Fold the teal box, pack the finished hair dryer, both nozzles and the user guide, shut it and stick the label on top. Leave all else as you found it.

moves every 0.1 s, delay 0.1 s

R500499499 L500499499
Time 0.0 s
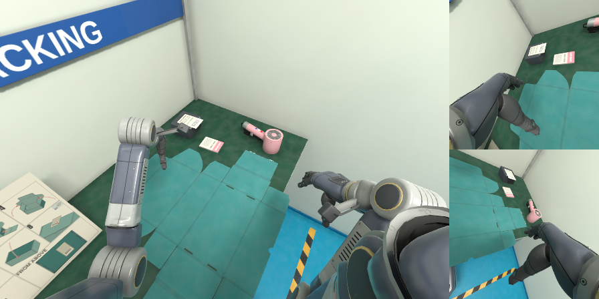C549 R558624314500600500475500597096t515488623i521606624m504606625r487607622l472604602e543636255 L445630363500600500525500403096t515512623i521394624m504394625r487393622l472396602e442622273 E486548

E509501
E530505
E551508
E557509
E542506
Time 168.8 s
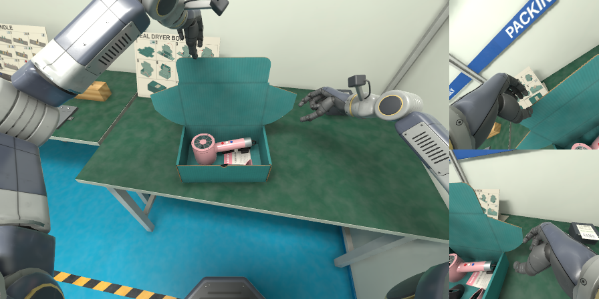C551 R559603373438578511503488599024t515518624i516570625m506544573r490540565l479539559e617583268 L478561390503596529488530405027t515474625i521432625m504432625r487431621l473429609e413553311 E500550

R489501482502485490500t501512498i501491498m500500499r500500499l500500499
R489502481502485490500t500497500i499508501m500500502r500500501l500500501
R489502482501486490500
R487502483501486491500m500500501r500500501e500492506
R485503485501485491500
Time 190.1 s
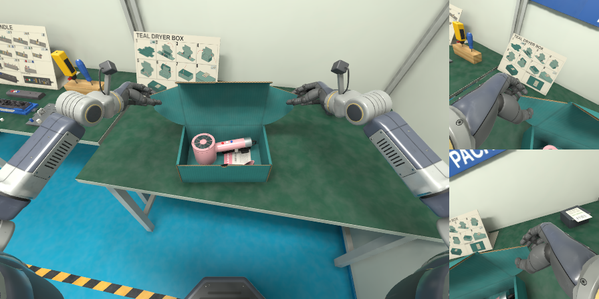C551 R553599388429557540550500587029t515524625i521567626m504570625r488570622l473570609e611592276 L441599387570558542552500414031t515476625i521429625m504430625r488432622l472430609e386593274 E500550

Rt500505500i500494500m500495500r500494500l500495500e500498502 Lt500495500i500504500m500505500r500506500l500505500
Rt500506500i500494500m500495500r500494500l500495500 Lt500495500i500504500m500505500r500506499l500505500
Rt500506500i500494500m500495500r500494500l500496500 L501499499t499495500i500504500m500505500r500506499l500505500
R499499499t500506500i500494500m500495500r500494500l500496500 Lt499495500i500504500m500505500r500501500l500505500
Rt500506500i500494500m500495500r500494499l500496500 Lt500495500i500504500m500505500r500499500l500505500
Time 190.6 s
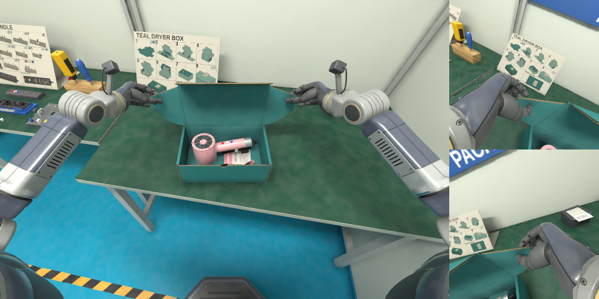C551 R552599388429557540550500587012t515533625i521558626m504561626r488561622l472563609e611591276 L442599387570558542551500414016t515468625i521436625m504439625r488438622l472439609e386593275 E500550

Rt500501500i500493500m500495500r500499499l500496500 Lt500495500i500504500m500505500l500505500
Rt500500499i500494499m500494499l500496500 Lt500495500i500504500m500505500l500505500
Rm500494500l500496500 L501500499t500495500i500504500m500505500l500505500
R499500499m500495500l500496500 Lt500499500i500504501m500506500l500504500
R499501499m500495500l500496500 L500501499i500504500m500501499l500503500
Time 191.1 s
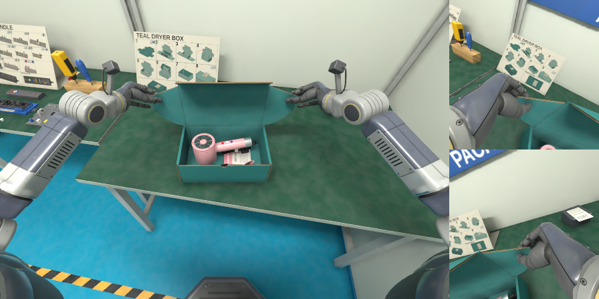C551 R552599388429557540550500587004t515533624i521551625m504554626r488561621l472556609e611591276 L442599387570558542551500414007t515465625i521442626m503444627r488436622l472446609e386593275 E500550

R500502498500501500500t501507499i500498500m500500499l500493500 L500502497500499500500t500500499i500506500
R499502491500504500500t501513496i500495498m500499498r500499500 L502503491500496500500i500507499
R497502484500507500500t502518494i499492496m500498497r500498500 L503502484500493500500t500498500i500504500l500501500
R494503477500510500500t501515495m500495498r500497499 L506502477500490500500t501492498i500502499m501503499r500501500
R490503472500513500500i499493497m501494497r500496498l501499500e491522490 L511502473500488500500t501486495i500503497m501505498r500502499e510520491
